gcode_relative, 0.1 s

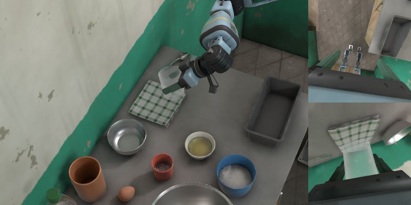R 577 -597 105, 31 -72 -62, 95 20 24, 76. L 431 -33 279, 0 0 -100, 0 -100 0, 110. Camera 1504 -47 1501, -48 -33 -81, -46 88 -8

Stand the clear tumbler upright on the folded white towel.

T1 G91 G1 X5.0 Y-5.2 Z-0.3 A-2.6 B1.6 C2.6 S66.4
